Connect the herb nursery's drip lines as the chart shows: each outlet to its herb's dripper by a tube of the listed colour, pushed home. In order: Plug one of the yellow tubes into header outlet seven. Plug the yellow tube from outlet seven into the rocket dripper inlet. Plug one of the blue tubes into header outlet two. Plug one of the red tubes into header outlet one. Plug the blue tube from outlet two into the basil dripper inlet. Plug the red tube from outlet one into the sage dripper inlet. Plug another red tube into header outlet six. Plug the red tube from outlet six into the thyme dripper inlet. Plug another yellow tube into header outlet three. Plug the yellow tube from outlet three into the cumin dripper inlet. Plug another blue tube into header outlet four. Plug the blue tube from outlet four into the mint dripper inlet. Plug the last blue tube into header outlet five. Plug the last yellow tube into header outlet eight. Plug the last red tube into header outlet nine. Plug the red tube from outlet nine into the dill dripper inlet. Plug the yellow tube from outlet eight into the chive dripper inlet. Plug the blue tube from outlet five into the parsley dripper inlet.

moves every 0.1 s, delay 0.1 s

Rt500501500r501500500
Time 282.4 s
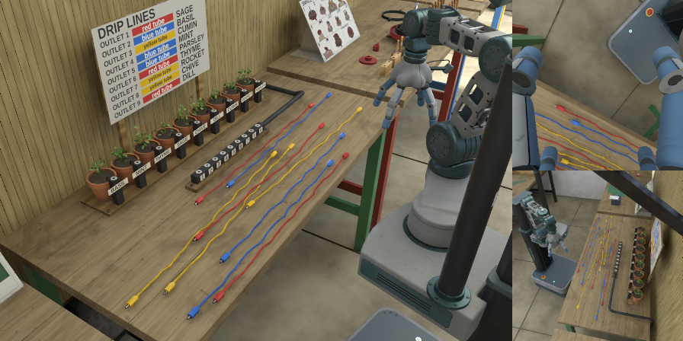C535 R603666563500600500429500430161t500407658i593500658m500593658r407500658e632597497

Rt500506501
Rt500528507r516500505
Rt500529506r516500505
Rt500526504r517500505
Rt500516500r517500504
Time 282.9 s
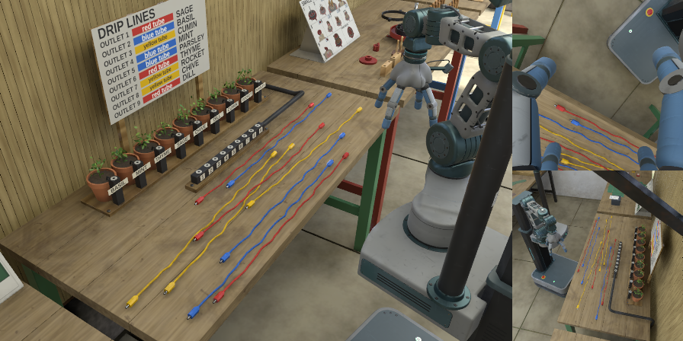C535 R603666563500600500429500430145t500429663i593500658m500593658r417500661e632597497

Rt500512498r517500503
Rt500510497r517500502
Rt500509497r517500501
Rt500510496r517500500
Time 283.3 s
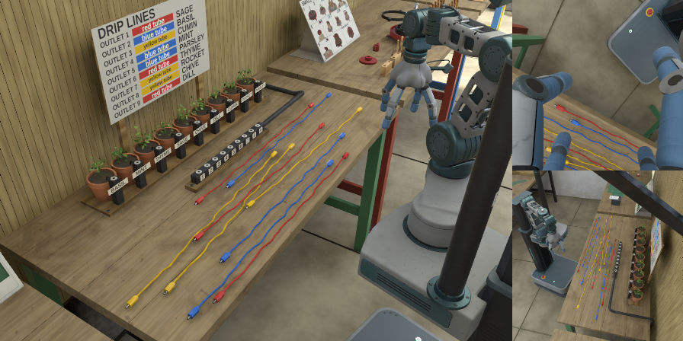C535 R603666563500600500429500430127t500448662i593500658m500593658r436500665e632597497

Rt500509497r517500500
Rr517500499
Rt500502499r517500498
Rr517500497
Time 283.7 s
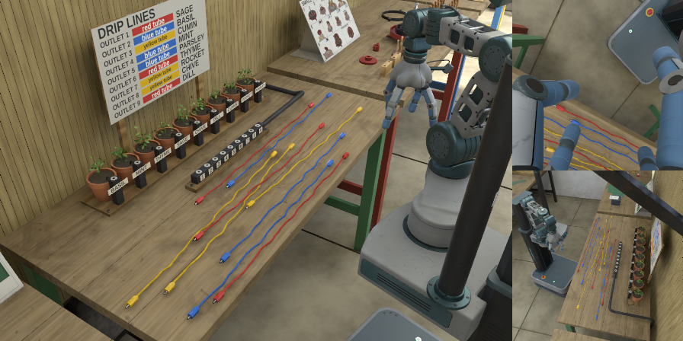C535 R603666563500600500429500430116t500459658i593500658m500593658r456500665e632597497

R500499500r516500496
R500495500r516500496e500495500
R500488500r516500495e500488500
R500485500r515500494e500484500
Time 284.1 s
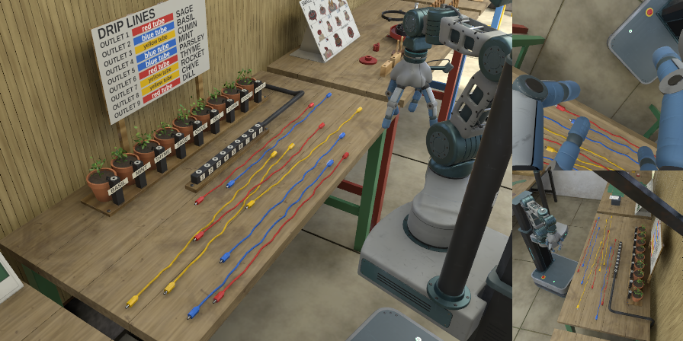C535 R603665564500600500429500430116t500459658i593500658m500593658r475500661e632596497

R500489500r515500493e500488500
Rr515500493
Rr514500492
Rr514500491
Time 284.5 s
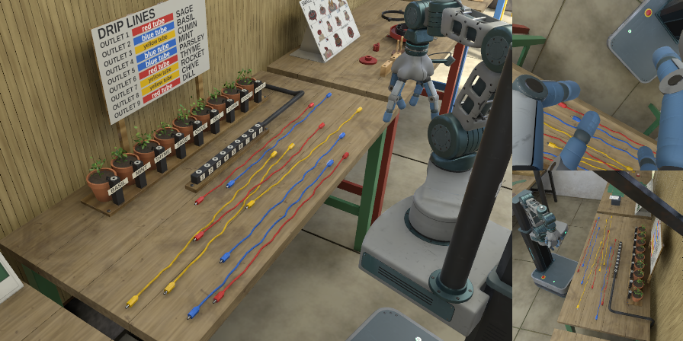C535 R603660564500600500429500430116t500459658i593500658m500593658r493500654e632592497

Rr513500491
Rr513500490
Ri501500499r512500490
Ri497500501r511500490
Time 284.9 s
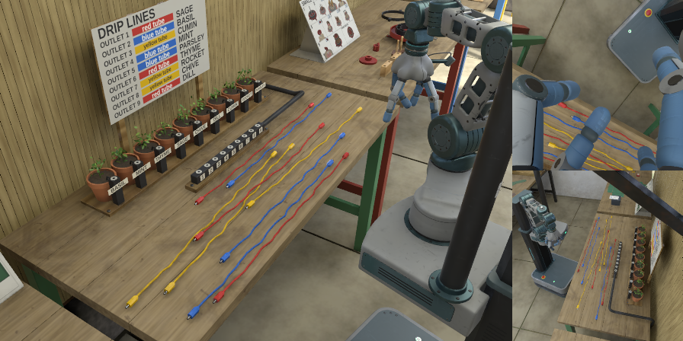C535 R603660564500600500429500430116t500459658i593500658m500593658r509500644e632592497

Ri484500506r508500492
Ri484500505r505500493
Ri483500505r503500495
Ri483500504r502500496
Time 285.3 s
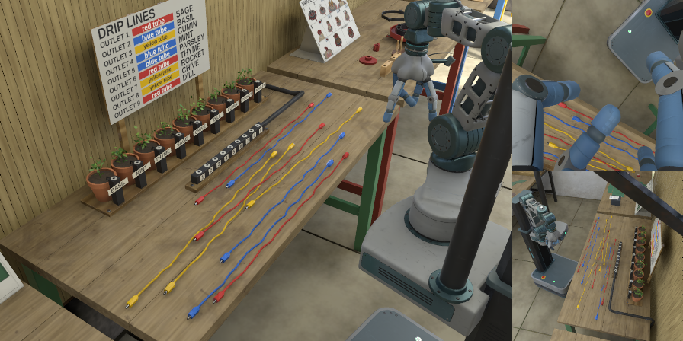C535 R603660564500600500429500430116t500459658i583500662m500593658r519500634e632592497

Ri483500503r502500495
Ri483500502r501500495
Ri483500501r501500495
Ri483500500r501500495
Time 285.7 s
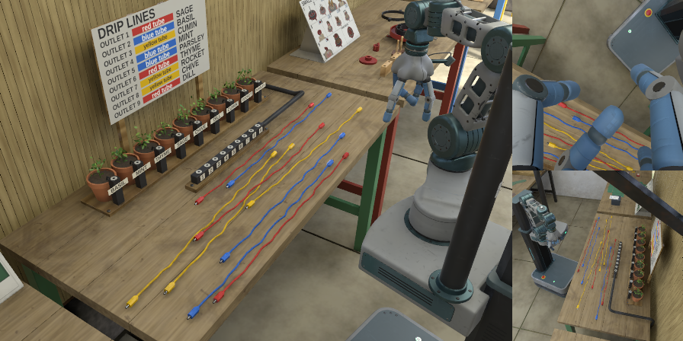C535 R603660564500600500429500430116t500459658i564500665m500593658r522500628e632592497

Ri483500500r501500495
Ri483500499r501500495
Ri483500498r501500495
Ri483500497r501500495
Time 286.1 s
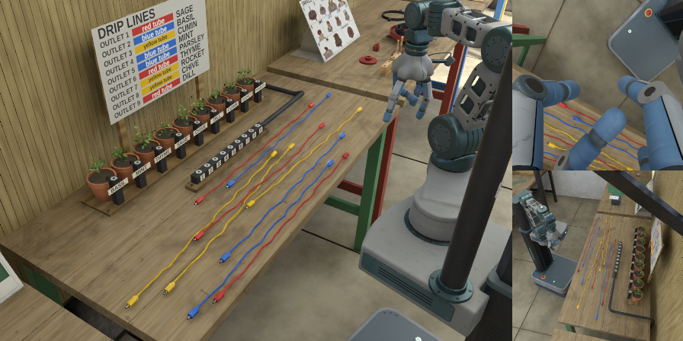C535 R603660564500600500429500430116t500459658i544500666m500593658r523500622e632592497

Ri484500497r501500495 B500500497
Ri484500496r501500495 B500500485
Ri484500495r501500495 B500500467
R501500500i484500494r501500495 B500500451
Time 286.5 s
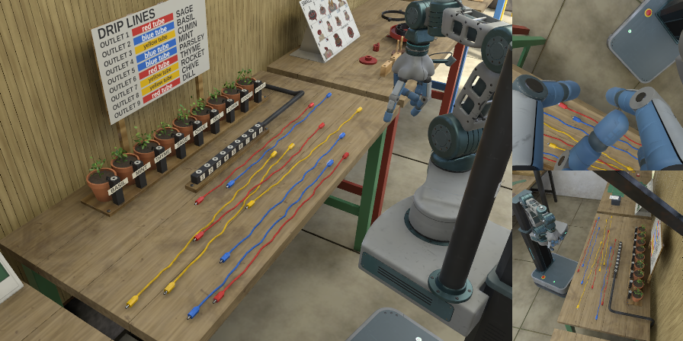C535 R605660564500600500427500431116t500459658i525500662m500593658r524500617e632592497

Ri485500494r500500495 B500500442
Ri485500493r500500494 B500500440
Ri485500493r501500494 B500500446
Ri486500492r501500493 B500500459
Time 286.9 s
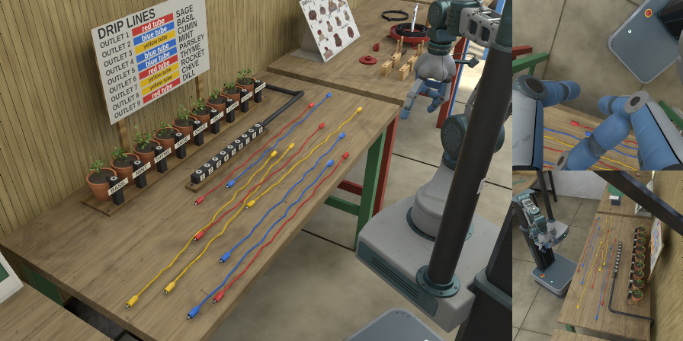C535 R621660565500600500417500444116t500459658i513500658m500593658r523500611e637592494

Ri486500492r501500493 B500500476
Ri486500491r501500493 B503500492
R499500500i487500491r500500494 B513500501
Ri487500490r500500496 B527500502
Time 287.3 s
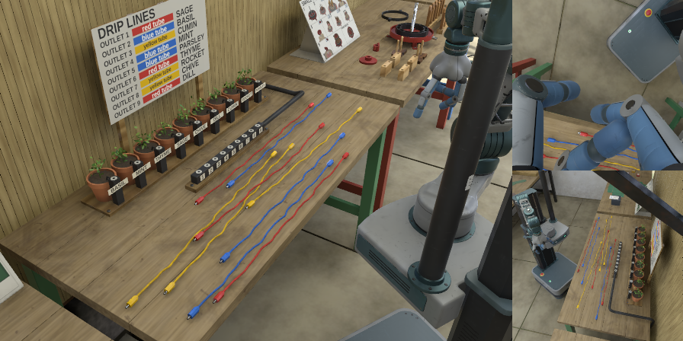C535 R630660564500600500413500451116t500459658i500500651m500593658r524500602e639592493

Ri488500490 B541500501
Ri488500490 B550500500
Ri488500489 B555500500
Ri489500489 B556500500
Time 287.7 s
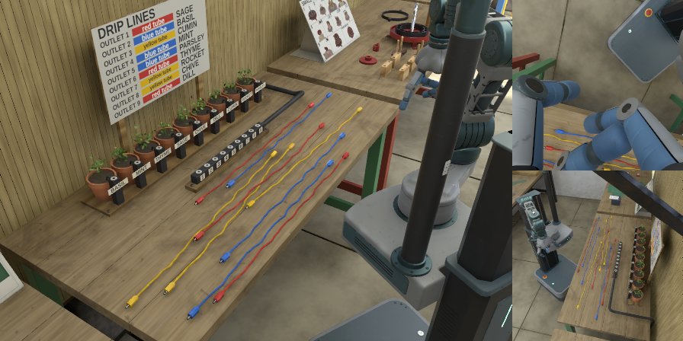C535 R621660578500600500413500451116t500459658i491500643m500593658r522500600e631592507

Ri490500490 B553500500
Ri491500490 B544500499
Ri491500490 B531500499
Ri492500490 B516500500
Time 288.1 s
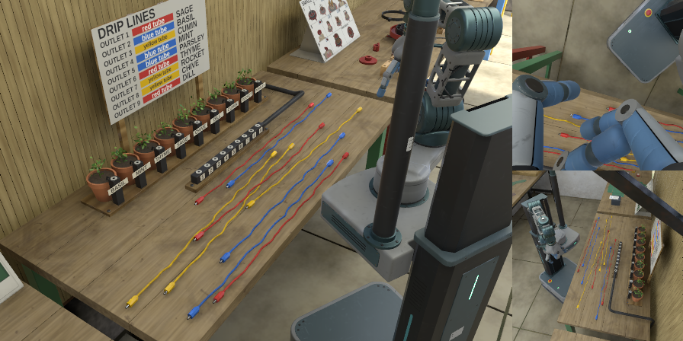C535 R610660599500600500413500451116t500459658i487500638m500593658r521500599e620592527

Ri492500490 B505500505
Ri492500490 B500500516
Ri492500490 B499500531
R499500501i492500490 B500500546
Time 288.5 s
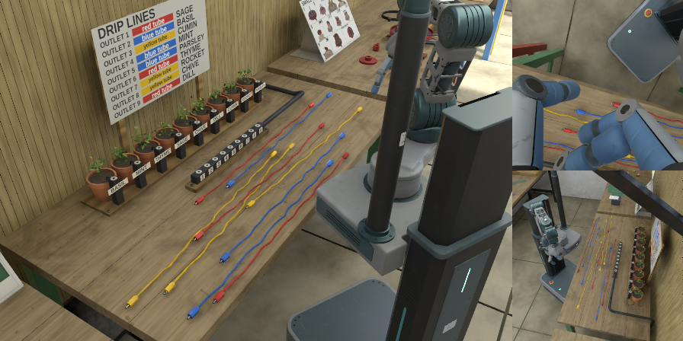C535 R606660602500600500414500450116t500459658i484500633m500593658r521500598e617592531

R499500500i493500490 B500500558
Ri493500490 B500500566
Ri493500490 B500500571
R499500500i493500489 B500500571
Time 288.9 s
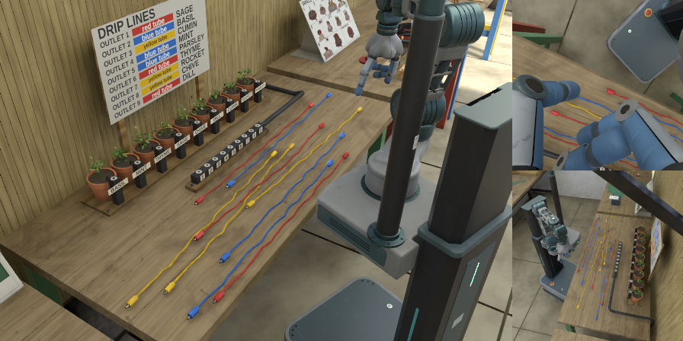C535 R590660602500600500423500436116t500459658i483500629m500593658r522500597e613592534

B500500569
Ri493500490 B500500562
Ri494500489 B500500552
B500500540
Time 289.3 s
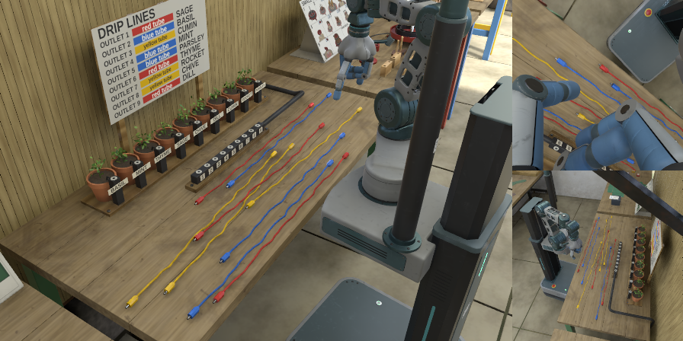C535 R570660599500600500438500422116t500459658i482500626m500593658r522500596e606592537

R501499500i494500489 B500500526
Ri493500489
Ri493500489
R501500500i493500489
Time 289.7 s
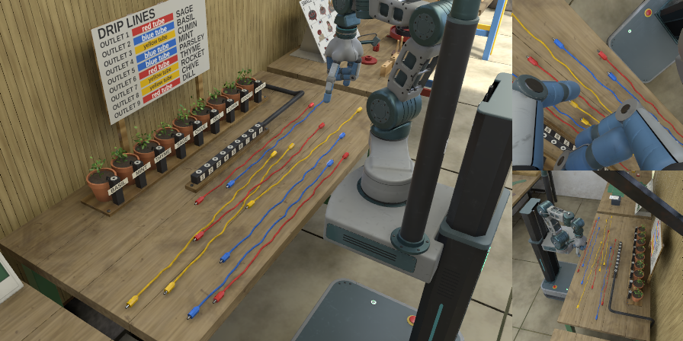C535 R562660596500600500445500416116t500459658i482500625m500593658r522500596e604592537

hold
hold
Ri494500489
hold
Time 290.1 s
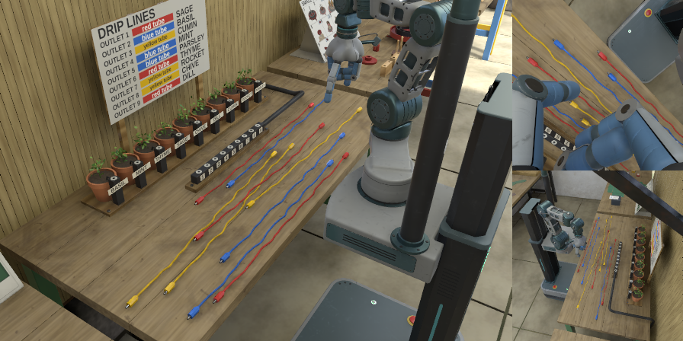C535 R562660596500600500445500417116t500459658i482500624m500593658r522500595e604592537

hold
Ri493500488m500500499
Rm500484505
hold
Rm500483505
Rm500483503
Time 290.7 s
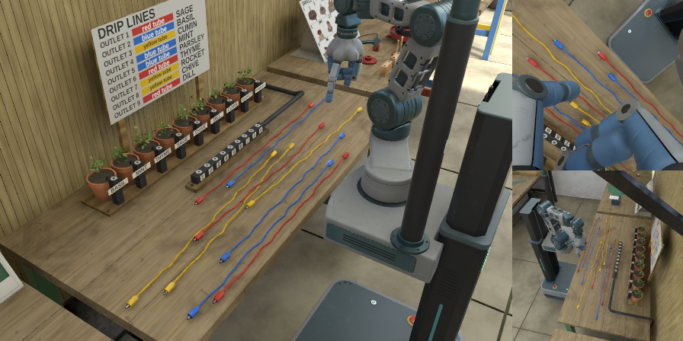C535 R562660596500600500445500417103t500459658i482500624m500581662r522500595e604592537

Rm500483503
Rm500483502
Rm500483501
Rm500483500
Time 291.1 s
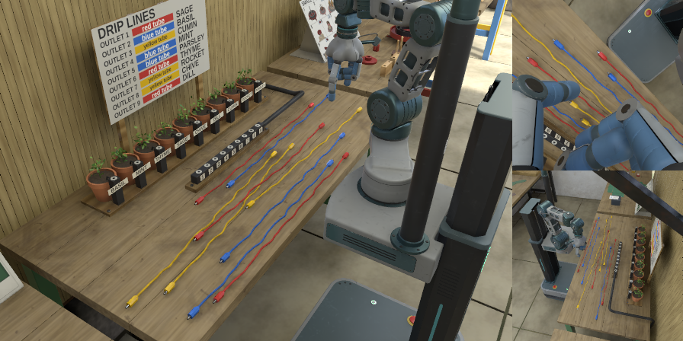C535 R562660596500600500445500417084t500459658i482500624m500562665r522500595e604592537

Rm500483499
Rm500483498
Rm500483498
Rm500484497
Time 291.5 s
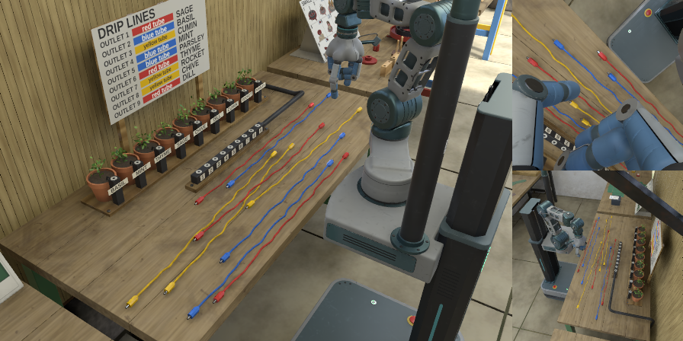C535 R562660596500600500445500417065t500459658i482500624m500542664r522500595e604592537

R495503504502503499500i494500490m500487497
R486509511505508498500m500487496
R474516519508513497500m500487496
R465522525511518496500m500487495
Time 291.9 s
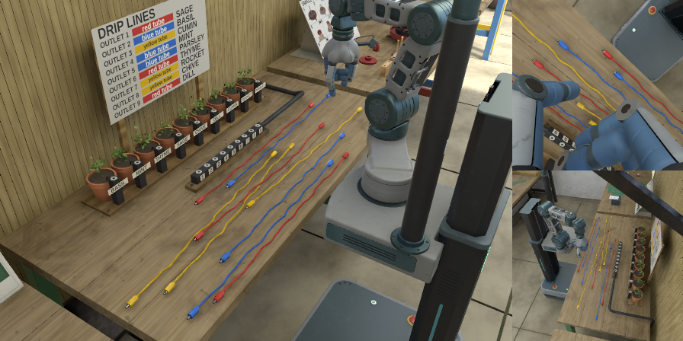C535 R559663599502600504438504421048t500459658i482500624m500526660r522500595e602591539

R460525526513522496500m500487495
R457525523515523495500m500488494
R457520518516524495500m500488494
R456513512516524495500m500488493
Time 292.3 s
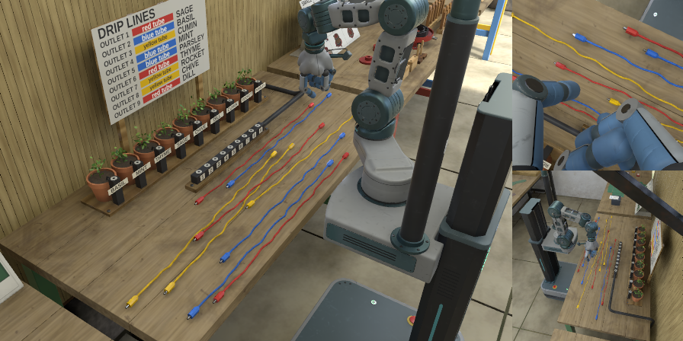C535 R542672610512597520419521446033t500459658i482500624m500511654r522500595e587589550

R457508505516525495500m500489493
R457504498516525495500m500489493
R457505491516524495500m500491494
R458508484516524495500
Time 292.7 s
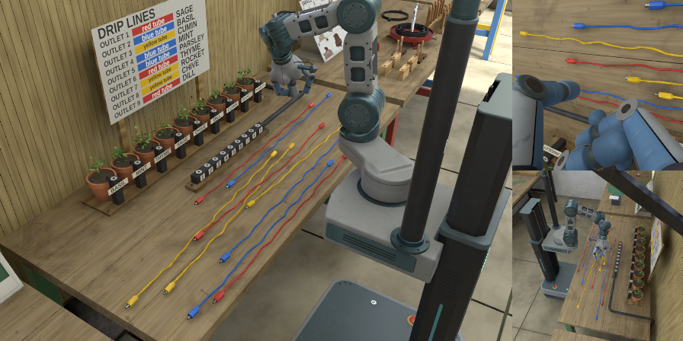C535 R525675612529590533408535484020t500459658i482500624m500498646r522500595e561589555

R463517479515523495500
R468530476513520496500m500497498
R474540476511517496500
R478546477509514497500
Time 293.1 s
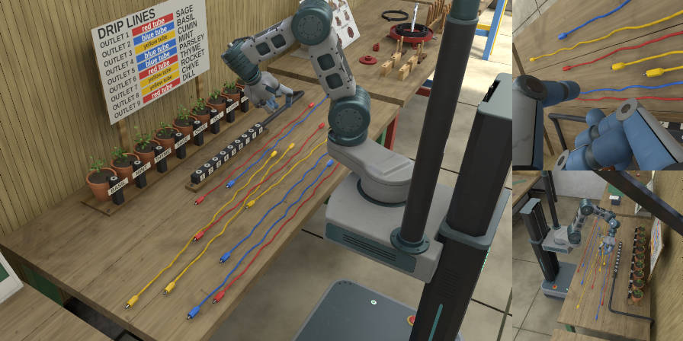C535 R511684603546580538411541521018t500459658i482500624m500495645r522500595e532595553

R483547480507511498500
R488546485505508499500
R493541491502505500500
R497533496e488516504
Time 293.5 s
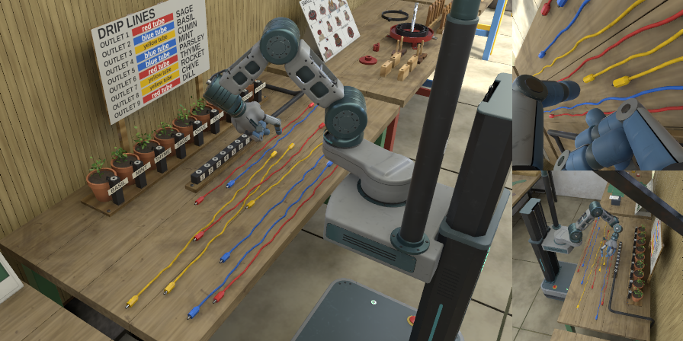C535 R505704595555574538417541538018t500459658i482500624m500495645r522500595e512607550

R500521500e497510505
Re502504504
R499501500
hold
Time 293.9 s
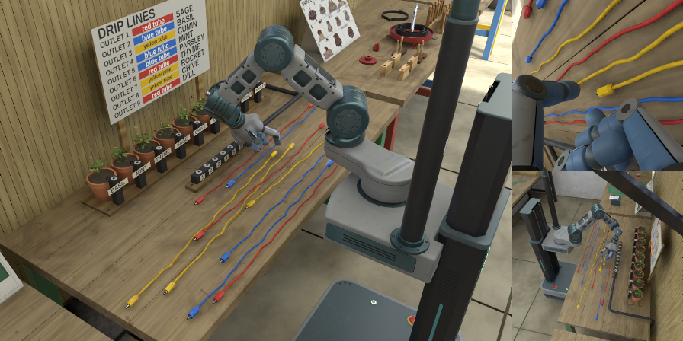C535 R504711595555575538417541539018t500459658i482500624m500495645r522500595e509612551

hold
hold
R503512507500503500500
R506525514500506500500
R505529513500506500500
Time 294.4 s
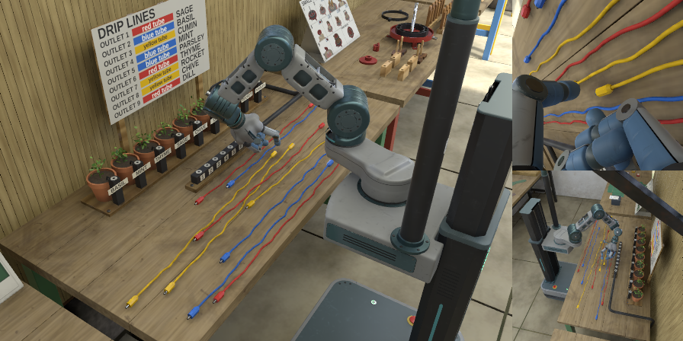C535 R504713595555575537418541540018t500459658i482500624m500495645r522500595e508613552

R503523507500504500500
R500513501
hold
R500500500
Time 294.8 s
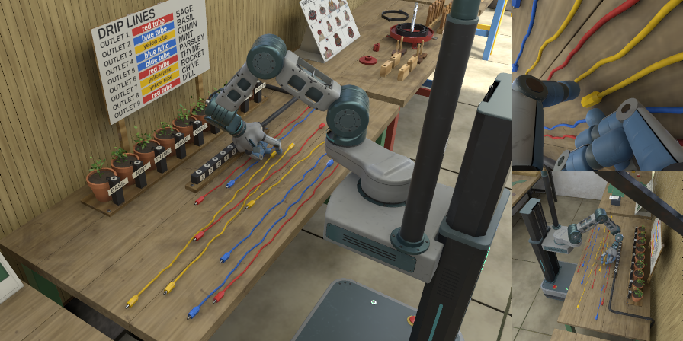C535 R506722599558574533421541545018t500459658i482500624m500495645r522500595e504620557

hold
hold
hold
R500503500
R500506501
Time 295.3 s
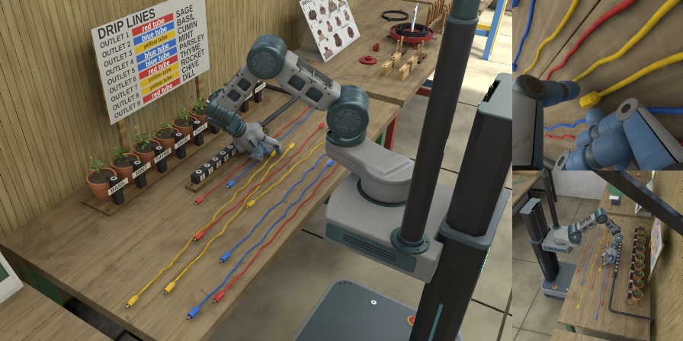C535 R506723599557575533421541545018t500459658i482500623m500495645r522500595e504620557

hold
hold
R500501500i494500490
hold
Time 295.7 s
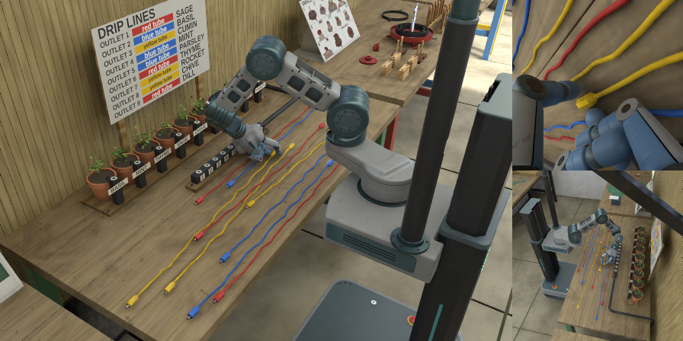C535 R506724599557575533421541545017t500459658i482500623m500495645r522500595e504621557

hold
hold
R500502500
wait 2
Rt500511500
Rt500508503
Rt500508503
Rt500510501
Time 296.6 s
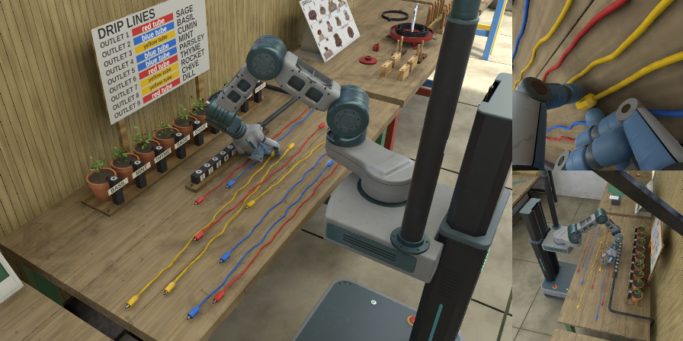C535 R506724599557575533420541545010t500466659i482500623m500495644r522500595e504621557

Rt500513499
Rt500516496m500496497
Rt500519494m500494496
Rt500522491m500492494
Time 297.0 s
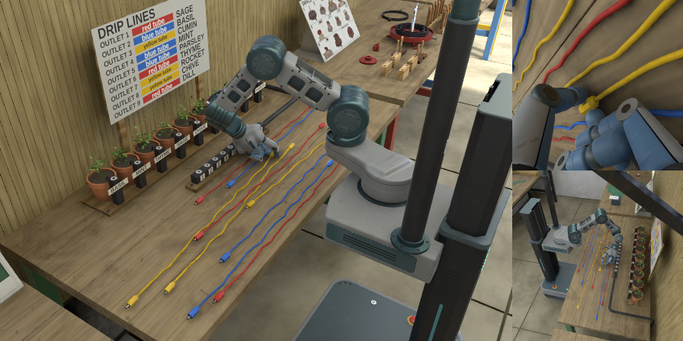C535 R506724599558575533421541545006t500471661i482500623m500495645r522500595e504621557

Rm500491493
Rt500522491m500490492
Rt500522490m500490491
hold
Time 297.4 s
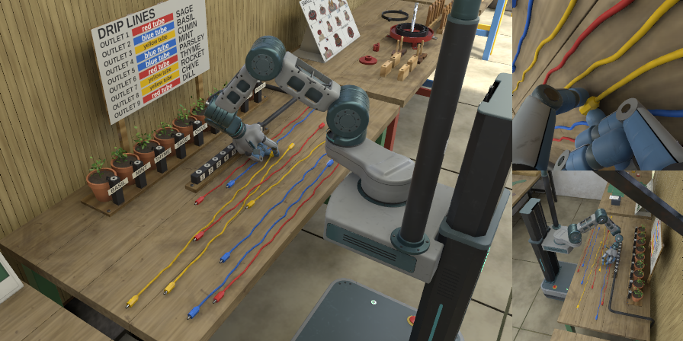C535 R506724599558574533421542545005t500472661i482500623m500496645r522500595e503621557

hold
R499492501m500490492
R499480501
R501466500t500521490m500490493
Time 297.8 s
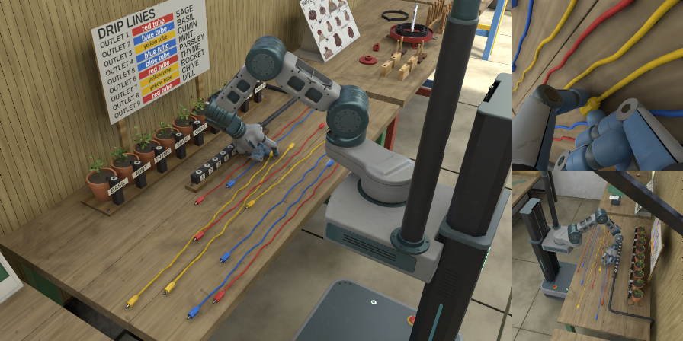C535 R506723599558575533421541545004t500475660i482500623m500497646r522500595e504620557

R500462500
R500474500
hold
hold
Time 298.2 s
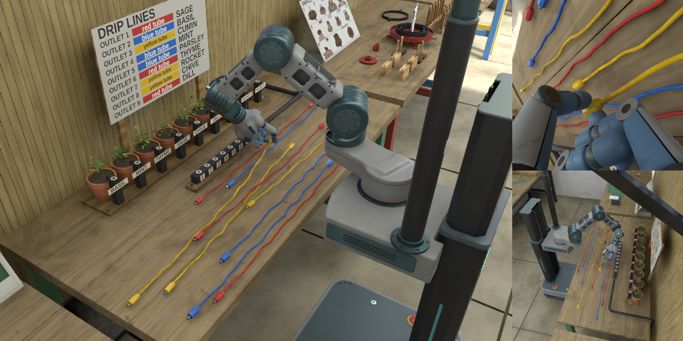C535 R506710599557575533420540545004t500477659i482500623m500500648r522500595e509612555

hold
hold
hold
hold
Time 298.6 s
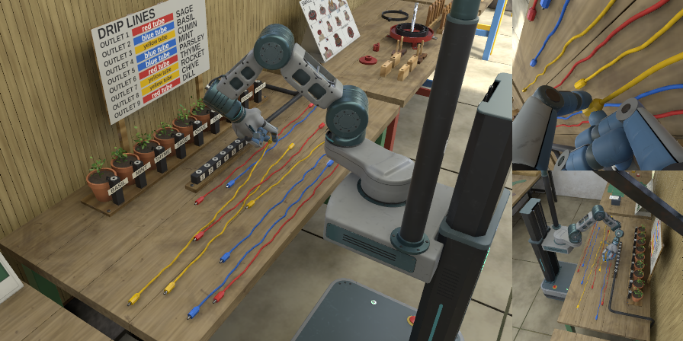C535 R506709599557575533421541545004t500477659i482500623m500500648r522500595e509612555

hold
hold
R500487504504502505500
R500472509507505511500
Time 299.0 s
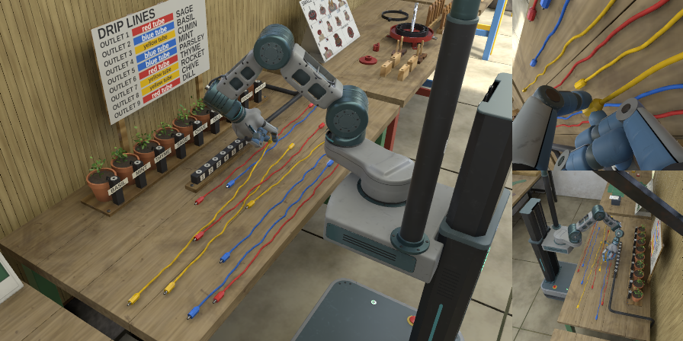C535 R506710599557575533421541545004t500477659i482500623m500500648r522500595e509612555

R500459513510508516500
R500453516512510519500
R499455516513510521500
R499461516513511521500
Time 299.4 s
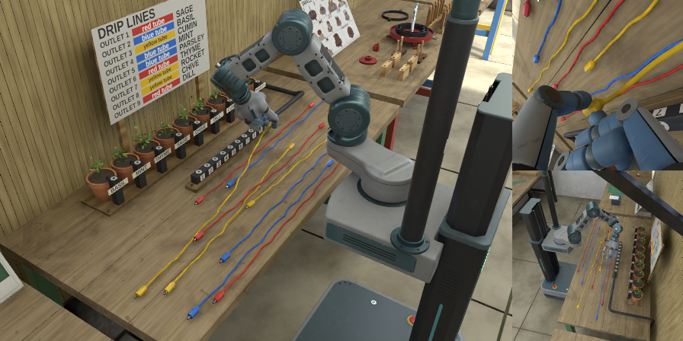C535 R505694604544581539420517557004t500477659i482500623m500500648r522500595e523601554

R498473515511512522500
R497484513510512523500
R497490513509512524500
R496493511508511524500
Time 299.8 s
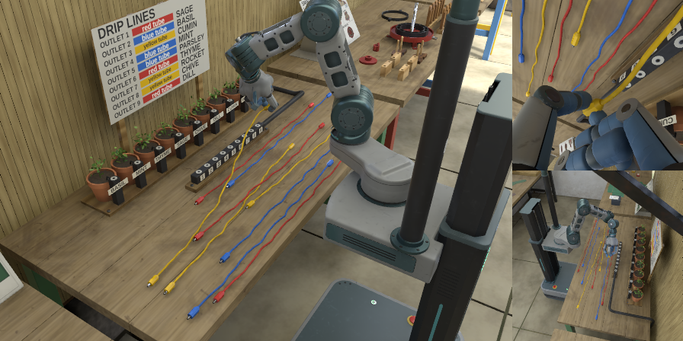C535 R504682611524585547431481570004t500477659i482500623m500500648r522500595e540593554

R496496509506511525500
R496498508504512526500
R496499507503512526500e532496503
R495500506502511526500
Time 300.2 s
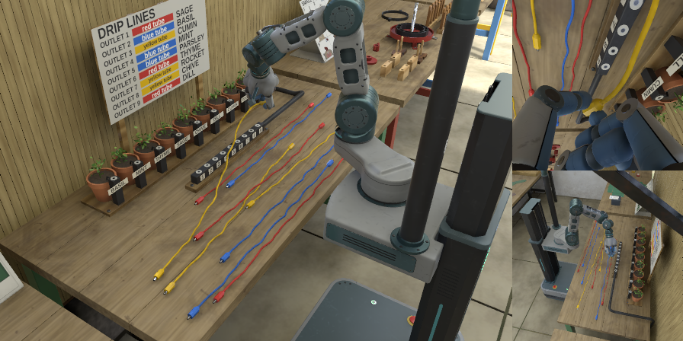C535 R502680615502585553456453577004t500477659i482500623m500500648r522500595e553590554

R496500504501511526500
R496500502499511526500
R496500500498510526500
R496501500497510527500
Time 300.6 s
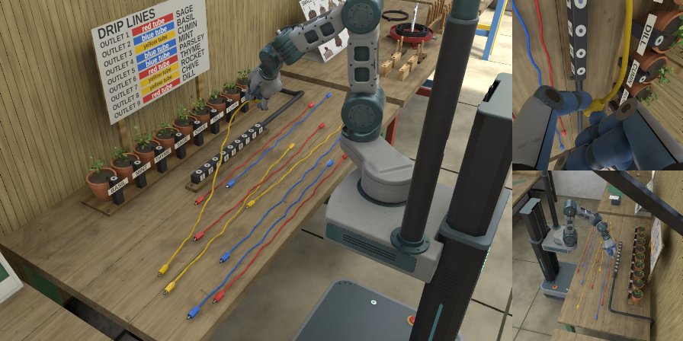C535 R499680617480580556490441580004t500477659i482500623m500500648r522500595e564589554

R496502499495509527500e521500503
R496503497494509526500e520500506
R498503496493508526500e517501507
R498504494492508526500e513501506
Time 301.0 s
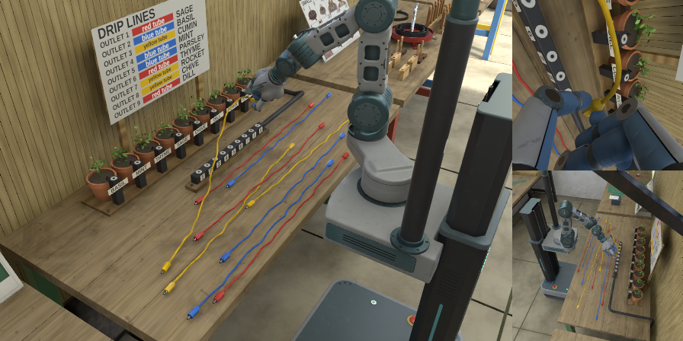C535 R496681617459572556523449583004t500477659i482500623m500500648r522500595e573589555

R498507493491507526500e508502507
R498509492490506526500e503504508
R500511490489505526500e498506509
R500513489488504525500e493508510
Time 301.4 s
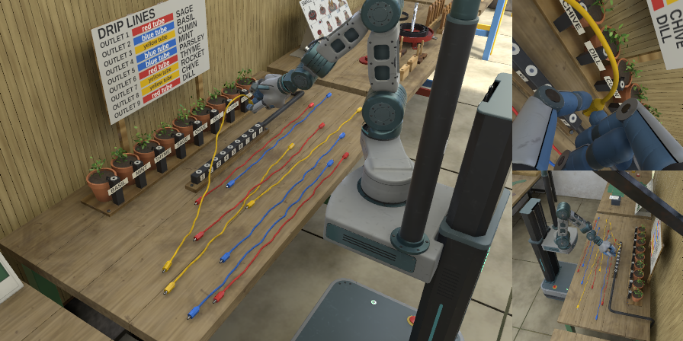C535 R495683614440560553548474584004t500478659i482500623m500500648r522500595e576590558

R501512490489503521500e492511509
R500509493492502516500e491509508
R500505495496501509500e494507504
hold
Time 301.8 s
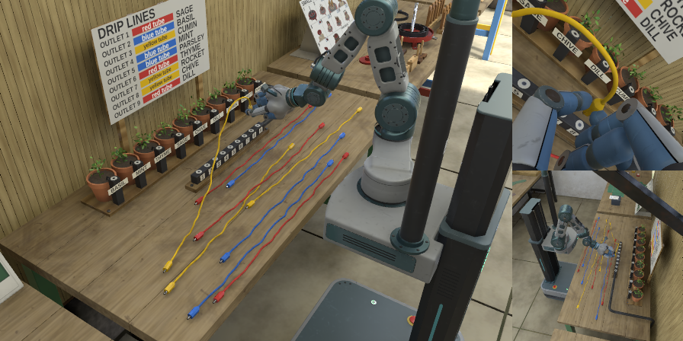C535 R495687610426547548556502583004t500478659i482500623m500500648r522500595e573593562

hold
R500500500500500500500
hold
R500500500
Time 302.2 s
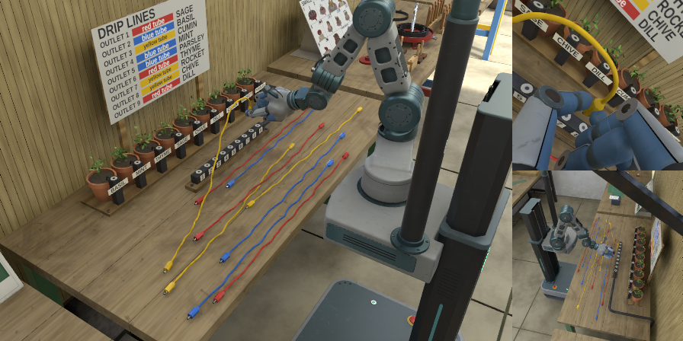C535 R495688609425545548556505583004t500478659i482500623m500500648r522500595e572594562

hold
hold
hold
hold
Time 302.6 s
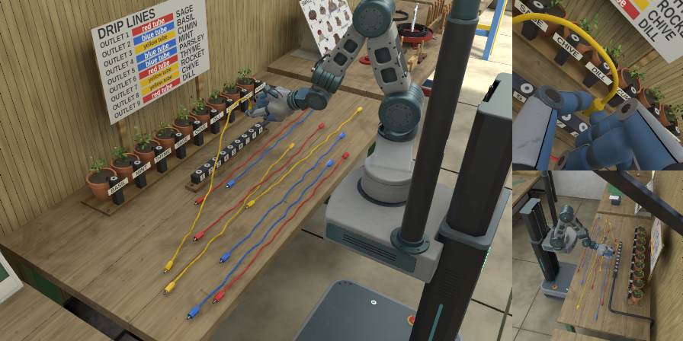C535 R495688609425545548556505583004t500478659i482500623m500500648r522500595e572594562

R500501500
R496510502
R493519504e481514508
R490524505
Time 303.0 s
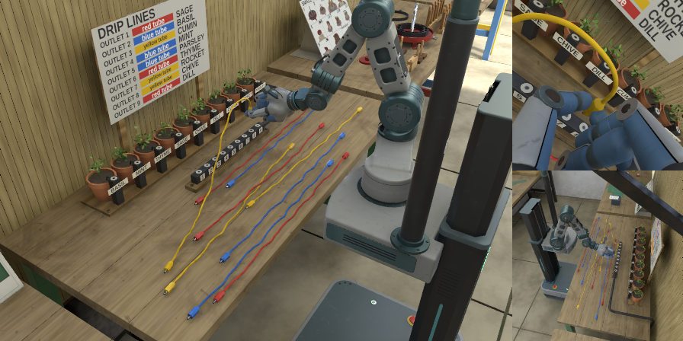C535 R494689609425545548556505583004t500478659i482500623m500500648r522500595e570595563

R491524505
R491524505
R492523505
R496514503499501500500
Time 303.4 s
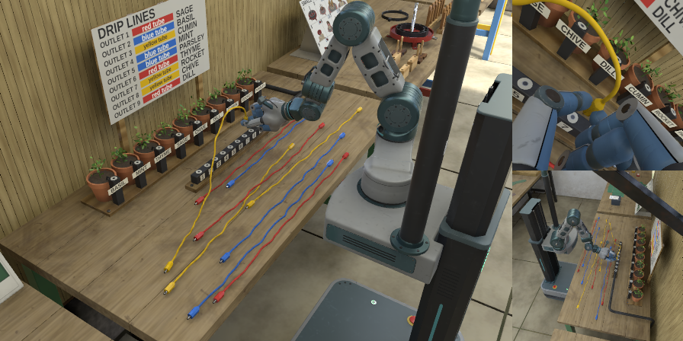C535 R490699611425545548556505583004t500478659i482500623m500501648r522500595e559602567

R499505501
R500500499500500500500
hold
hold
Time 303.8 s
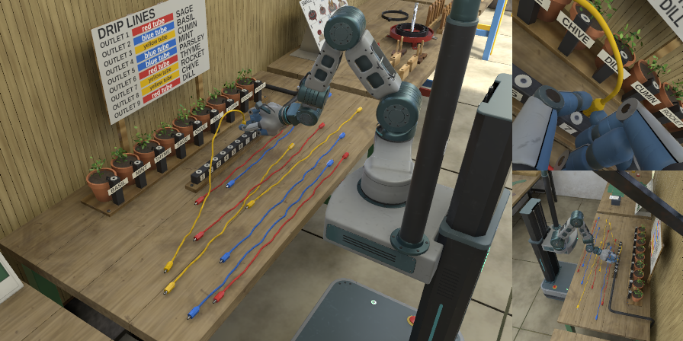C535 R489703612425545548557506582004t500478659i482500623m500501648r522500595e556605568

R501504497500500501500
R502508495499500501500
R502509497
R500506501
